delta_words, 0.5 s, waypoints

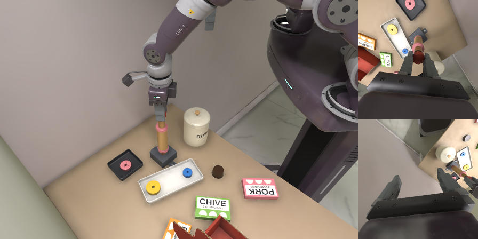R 100 377 842, 0 100 0, 7 0 -100, 94. L -48 549 558, 0 100 0, 10 0 99, 28. Base. Camera 783, 1 72 70, 100 -1 0

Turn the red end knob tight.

R right 0 L right 1 ccw 20 open 12 B500500500
